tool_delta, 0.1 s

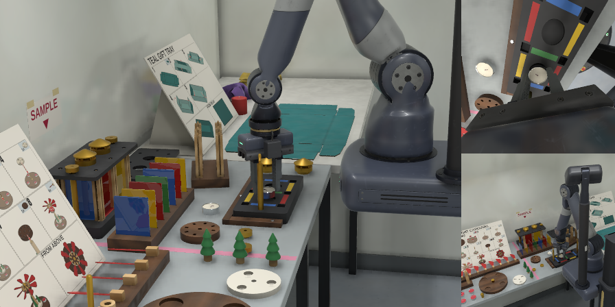R 60 570 1569, 0 100 0, 92 0 39, 36. Base. Camera 620, -1 30 95, 100 3 0

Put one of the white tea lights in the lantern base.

R499500505500500500495 B500500500
